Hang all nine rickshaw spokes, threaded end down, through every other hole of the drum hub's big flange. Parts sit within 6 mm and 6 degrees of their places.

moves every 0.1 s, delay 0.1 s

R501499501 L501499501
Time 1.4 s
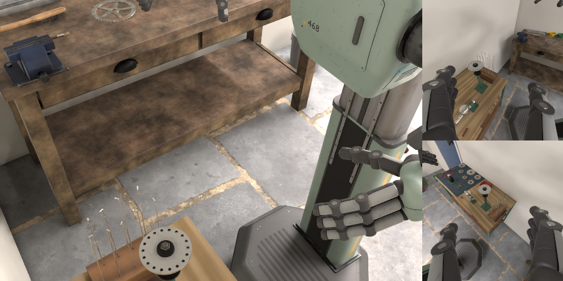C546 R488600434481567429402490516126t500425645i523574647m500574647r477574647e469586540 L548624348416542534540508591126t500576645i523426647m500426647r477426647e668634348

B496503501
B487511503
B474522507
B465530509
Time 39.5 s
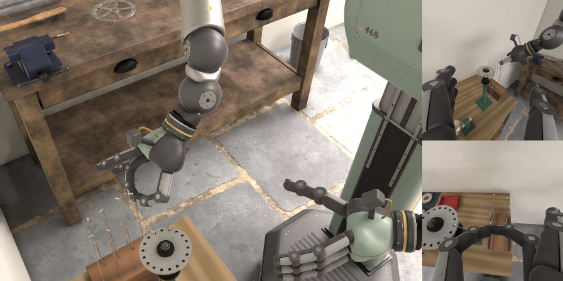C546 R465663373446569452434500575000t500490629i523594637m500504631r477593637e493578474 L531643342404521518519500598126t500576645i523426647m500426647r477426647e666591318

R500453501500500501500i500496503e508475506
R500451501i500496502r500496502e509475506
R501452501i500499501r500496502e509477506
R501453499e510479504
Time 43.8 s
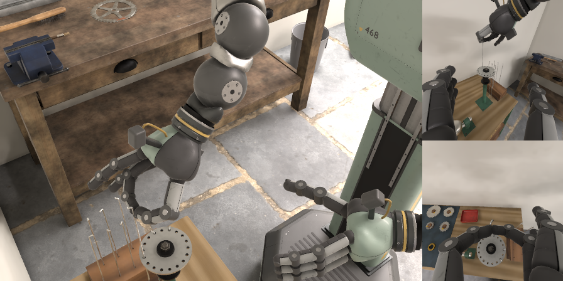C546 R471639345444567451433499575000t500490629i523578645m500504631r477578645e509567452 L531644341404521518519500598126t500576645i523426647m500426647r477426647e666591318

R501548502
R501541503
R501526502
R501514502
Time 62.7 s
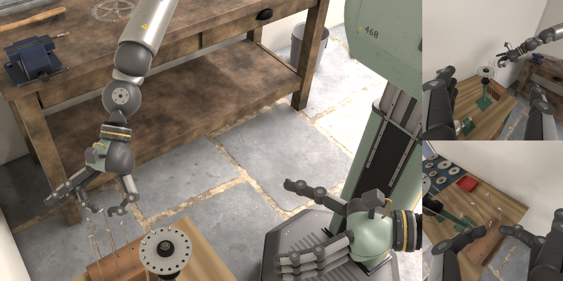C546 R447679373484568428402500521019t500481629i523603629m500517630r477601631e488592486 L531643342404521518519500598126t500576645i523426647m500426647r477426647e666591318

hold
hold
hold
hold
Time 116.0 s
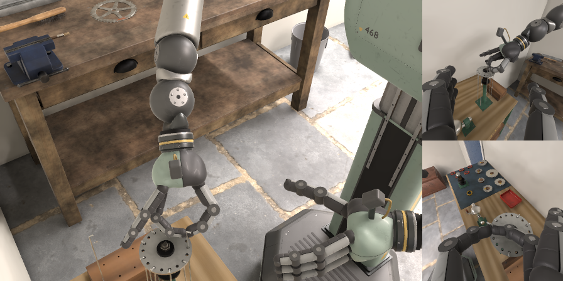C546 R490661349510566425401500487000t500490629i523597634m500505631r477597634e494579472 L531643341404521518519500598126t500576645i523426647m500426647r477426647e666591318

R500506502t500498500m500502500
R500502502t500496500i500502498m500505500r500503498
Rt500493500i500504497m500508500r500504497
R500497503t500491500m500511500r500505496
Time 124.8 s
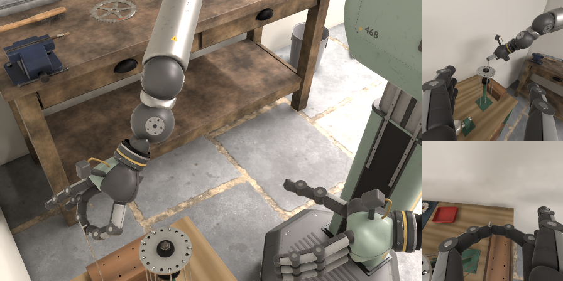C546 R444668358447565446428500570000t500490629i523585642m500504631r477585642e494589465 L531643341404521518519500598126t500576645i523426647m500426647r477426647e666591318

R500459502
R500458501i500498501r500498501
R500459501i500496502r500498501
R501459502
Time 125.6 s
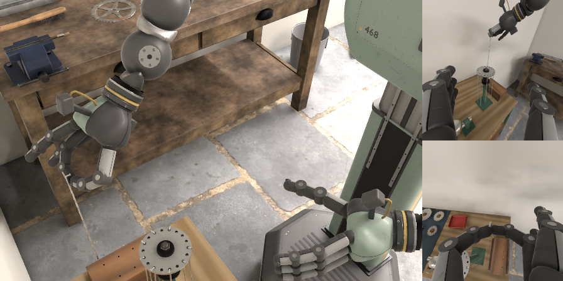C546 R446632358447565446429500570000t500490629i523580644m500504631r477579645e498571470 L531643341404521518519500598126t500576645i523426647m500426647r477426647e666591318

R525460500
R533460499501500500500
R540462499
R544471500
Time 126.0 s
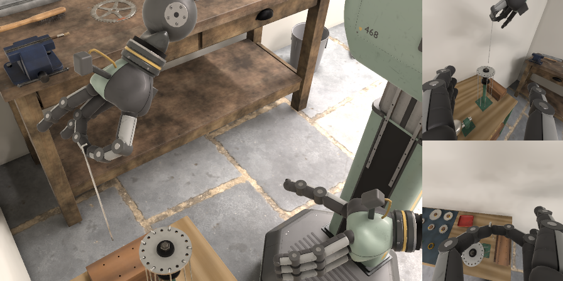C546 R457615357447566446429500570000t500490629i523580644m500504631r477579645e502561470 L531643342404521518519500598126t500576645i523426647m500426647r477426647e666591318

R545480499e515482495
R542490499500500499500e514486493
R540496499
R534499500
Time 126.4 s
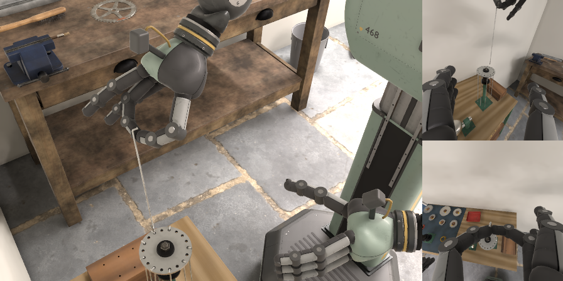C546 R476608356447566446429500570000t500490629i523580644m500504631r477579645e509552469 L531643341404521518519500598126t500576645i523426647m500426647r477426647e666591318

R526499500
R518500501
R511500502
R505501502
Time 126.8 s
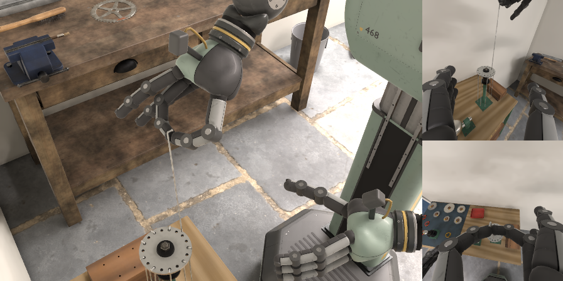C546 R486608355447566446429500570000t500490629i523580644m500504631r477578645e512550467 L531643341404521518519500598126t500576645i523426647m500426647r477426647e666591318

R502502502
R500503502
R500503501
R500502501
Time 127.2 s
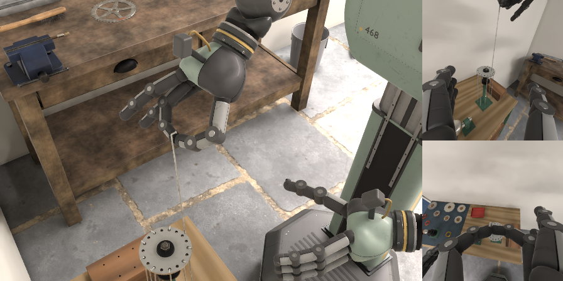C546 R487609355448566446429500570000t500490629i523580644m500504631r477578645e512550466 L531643341404521518519500598126t500576645i523426647m500426647r477426647e666591318

R501501502
hold
hold
hold
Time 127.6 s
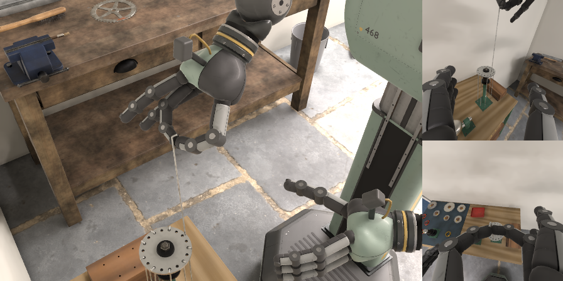C546 R487610355448566446429500570000t500490629i523580644m500504631r477578645e512550466 L531643341404521518519500598126t500576645i523426647m500426647r477426647e666591318

hold
R500499502
R499499503
R498499505
R497499506
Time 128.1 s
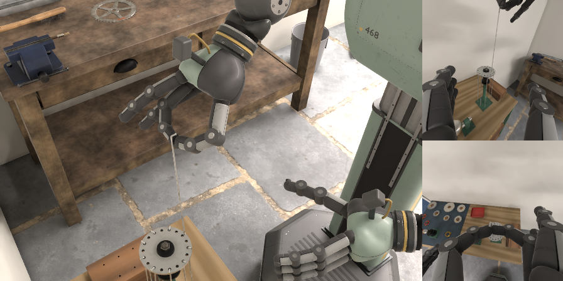C546 R487610356448566446429500570000t500490629i523580644m500504631r477578645e511551467 L531643341404521518519500598126t500576645i523426647m500426647r477426647e666591318

R497500506
R498502506
R499506505
R500509503
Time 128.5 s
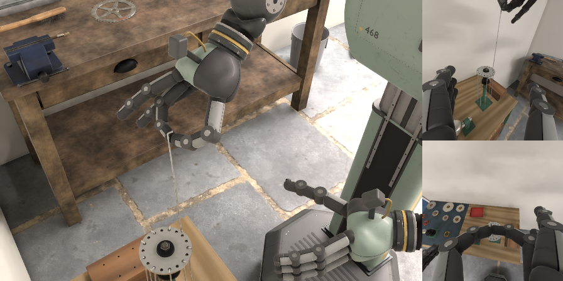C546 R486611357448566446429500570000t500490629i523580644m500504631r477578645e511551468 L531643342404521518519500598126t500576645i523426647m500426647r477426647e666591318

R500510502
R501509502
R501506502
R501503502
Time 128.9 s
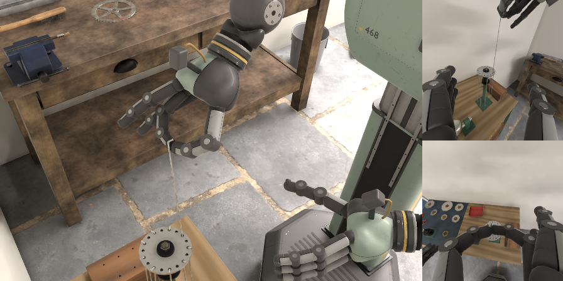C546 R486615357448566446429500570000t500490629i523580644m500504631r477578645e509553468 L531643341404521518519500598126t500576645i523426647m500426647r477426647e666591318

hold
hold
hold
R500503501
R500509501
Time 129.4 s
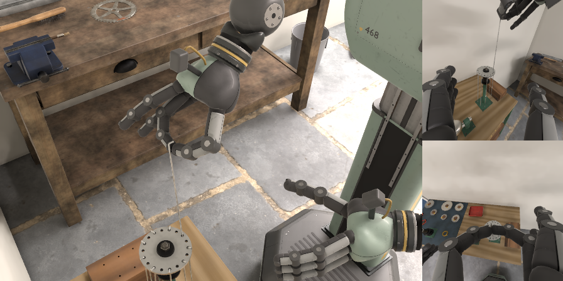C546 R486616357448566446429500570000t500490629i523580644m500504631r477578645e509553468 L531643341404521518519500598126t500576645i523426647m500426647r477426647e666591318

R501522501
R502534501
R502546501
R502551500500500500500
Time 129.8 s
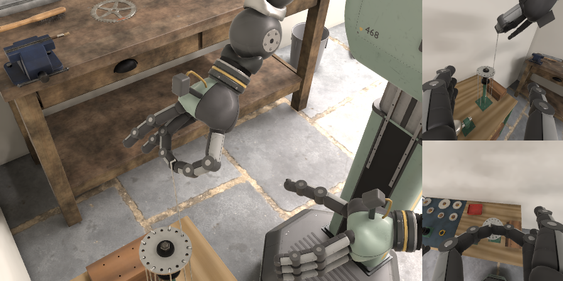C546 R486627357448566446429500570000t500490629i523580644m500504631r477578645e507557466 L531643341404521518519500598126t500576645i523426647m500426647r477426647e666591318

R502554500e493525484
R502553500
R503549500
R502540500
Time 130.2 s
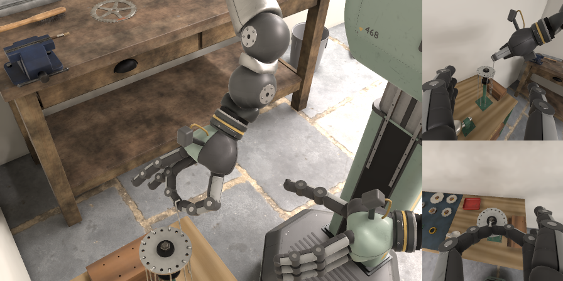C546 R487651356448566447429500570000t500490629i523580644m500504631r477578645e504568460 L531643341404521518519500598126t500576645i523426647m500426647r477426647e666591318

R501525501
R501513502
hold
hold
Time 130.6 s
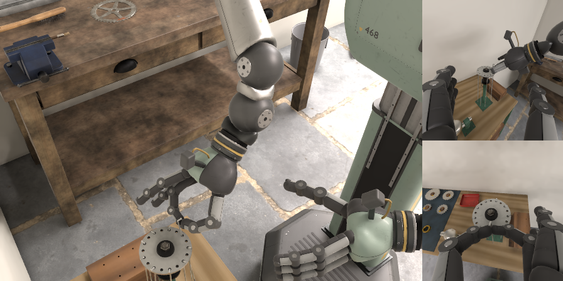C546 R487661356448566447428500570000t500490629i523580644m500504631r477578645e502575456 L531643341404521518519500598126t500576645i523426647m500426647r477426647e666591318

hold
R500499501
R500500501t500505497i500499500m500491495
R500504502t500502499m500497498
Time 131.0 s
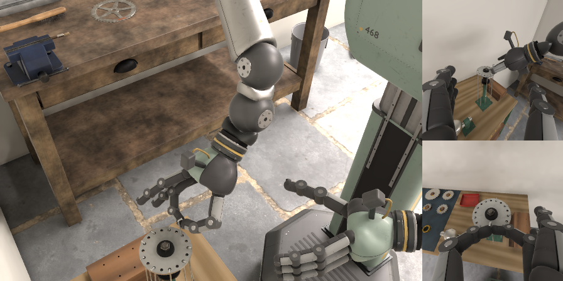C546 R487661356448566446428500570000t500490629i523580644m500504631r477578645e502575456 L531643341404521518519500598126t500576645i523426647m500426647r477426647e666591318

R501508502t500499500i500501500m500501500
R501510501t500498500i500506497m500503500r500506497
R501510501t500495500i500513493m500507500r500514492
R500507502t500492499i500517489m500509499
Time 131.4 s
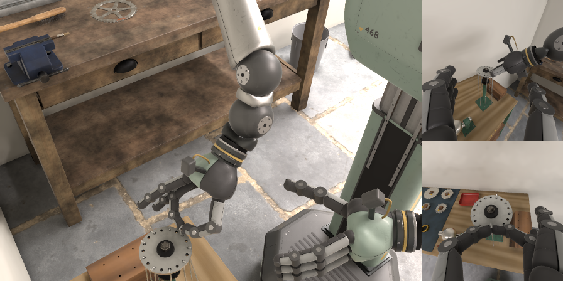C546 R487665356448566446428500570000t500489629i523582643m500506632r477581644e502577455 L531643341404521518519500598126t500576645i523426647m500426647r477426647e666591318

R500503502t500490499i500516489m500511499r500513491
R501499502t500488501m500512500r500512491
R502496503t500487501i500506494m500512500r500510492
R504490505t500487501i500504497m500512500r500507494
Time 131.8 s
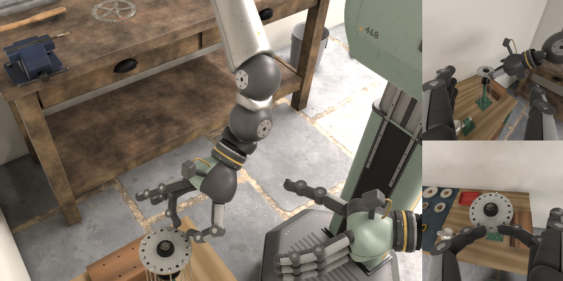C546 R488667356448566446428500570021t500479629i523599632m500518631r477597634e502578455 L531643341404521518519500598126t500576645i523426647m500426647r477426647e666591318

R507483509t500487502m500511499r500504497
R513476515t500492500m500508500
R519472520t500496500r500501499
R522470524
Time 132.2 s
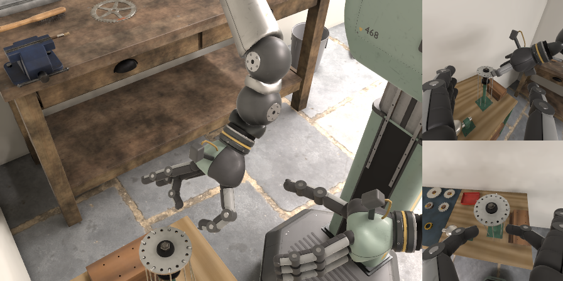C546 R492659360448566446428500570045t500467630i523602629m500530631r477603629e502574458 L531643341404521518519500598126t500576645i523426647m500426647r477426647e666591318

R524470525t500500499e507475511
R522474523
R518478520r500502498
R511487513
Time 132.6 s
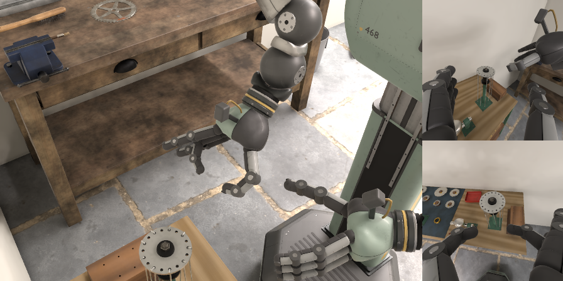C546 R501647370448566446428500570046t500467629i523602629m500531631r477598633e504563463 L532643342404521518519500598126t500576645i523426647m500426647r477426647e666591318

R505494506r500502498
R501498502
Rr500505496
hold
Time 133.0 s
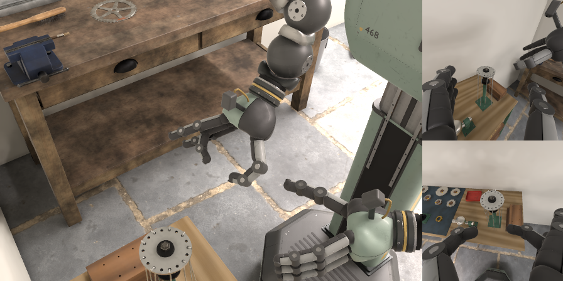C546 R503644372448566446429500570046t500467629i523602629m500531631r477597634e505561465 L531643341404521518519500598126t500576645i523426647m500426647r477426647e666591318

hold
hold
Rr500502498
hold
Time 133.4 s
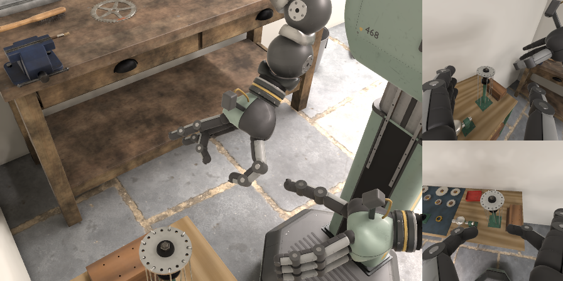C546 R503644372448566446428500570046t500467629i523602629m500531631r477601630e505560465 L531643342404521518519500598126t500576645i523426647m500426647r477426647e666591318

hold
Rr500503498
hold
Rr500502498
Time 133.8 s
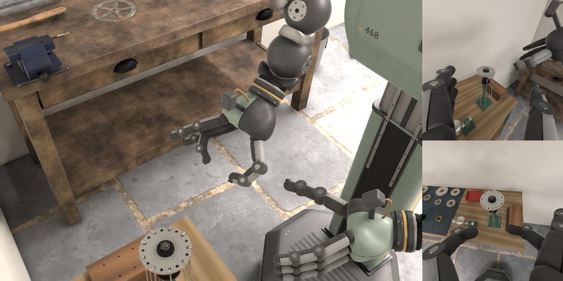C546 R503644372448566446428500570046t500467629i523602629m500531631r477601630e505560465 L531643341404521518519500598126t500576645i523426647m500426647r477426647e666591318

hold
hold
hold
hold
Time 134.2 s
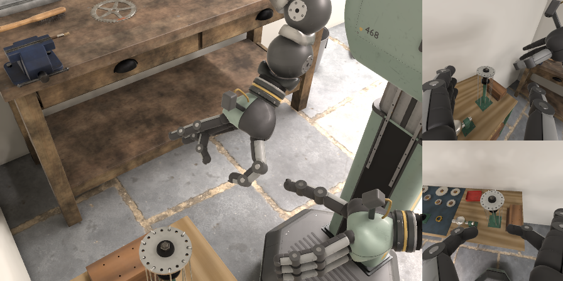C546 R503644372448566446428500570046t500467629i523602629m500531631r477603629e505560465 L531643341404521518519500598126t500576645i523426647m500426647r477426647e666591318

hold
hold
hold
hold
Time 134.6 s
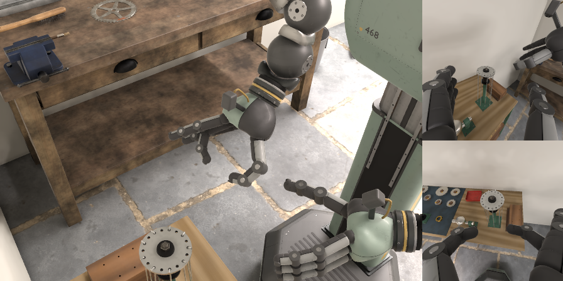C546 R503644372448566446428500570046t500467629i523602629m500531631r477603629e505560465 L531643341404521518519500598126t500576645i523426647m500426647r477426647e666591318

hold
hold
hold
hold
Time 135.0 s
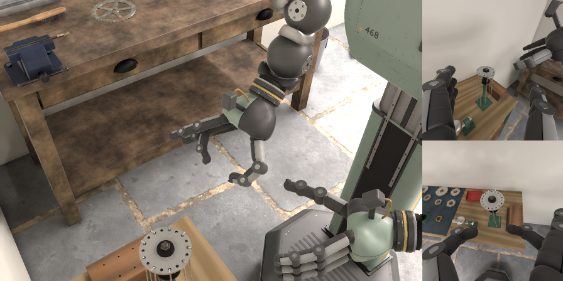C546 R503644372448566446428500570046t500467629i523602629m500531631r477603629e505560465 L531643341404521518519500598126t500576645i523426647m500426647r477426647e666591318

hold
hold
hold
hold
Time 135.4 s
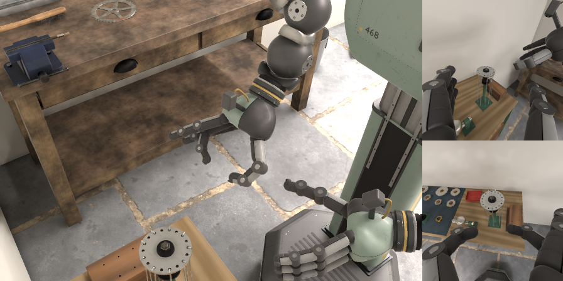C546 R503644372448566446428500570046t500467629i523602629m500531631r477603629e505560465 L531643341404521518519500598126t500576645i523426647m500426647r477426647e666591318

hold
hold
hold
hold
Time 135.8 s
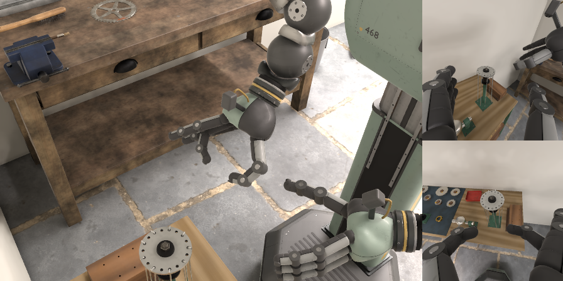C546 R503644372448566446428500570046t500467629i523602629m500531631r477603629e505560465 L531643341404521518519500598126t500576645i523426647m500426647r477426647e666591318

hold
hold
hold
hold
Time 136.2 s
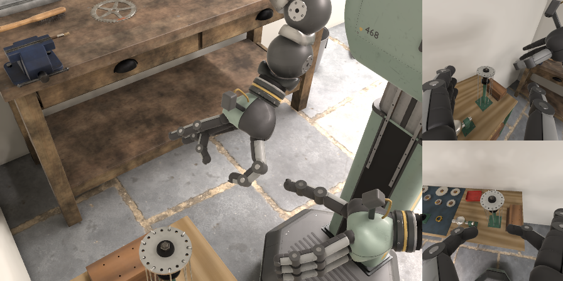C546 R503644372448566446428500570046t500467629i523602629m500531631r477603629e505560465 L531643341404521518519500598126t500576645i523426647m500426647r477426647e666591318

hold
hold
hold
hold
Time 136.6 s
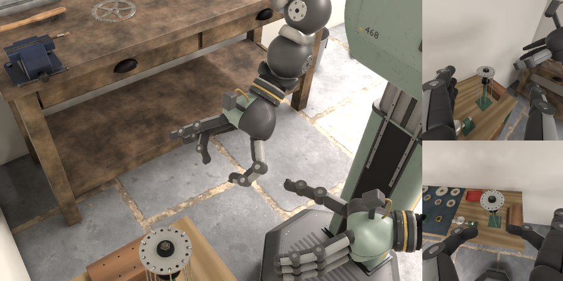C546 R503644372448566446428500570046t500467629i523602629m500531631r477603629e505560465 L531643341404521518519500598126t500576645i523426647m500426647r477426647e666591318

hold
hold
hold
hold
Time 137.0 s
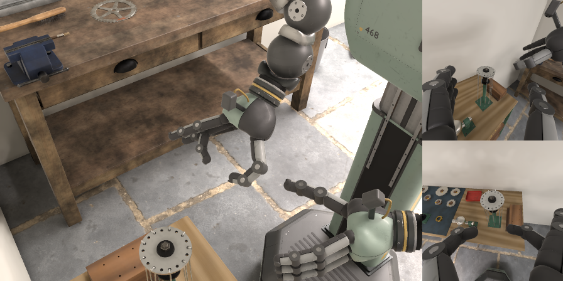C546 R503644372448566446428500570046t500467629i523602629m500531631r477603629e505560465 L531643341404521518519500598126t500576645i523426647m500426647r477426647e666591318

hold
hold
hold
hold
